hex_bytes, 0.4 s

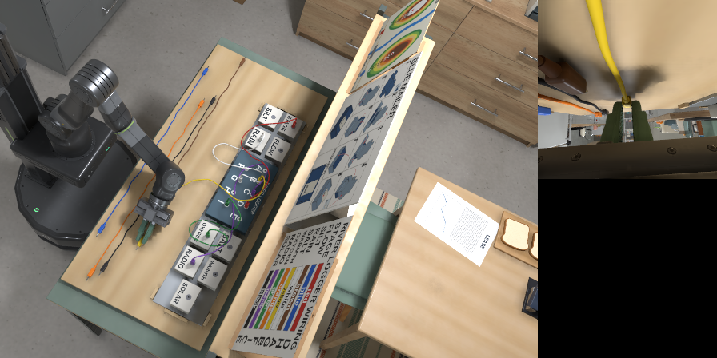R -150 1632 494, -35 58 -74, 90 0 -43, 11. Base. Camera 1667, 14 90 40, 99 -16 0

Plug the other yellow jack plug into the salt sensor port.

59E8D360890B9C38E7FFF800800800
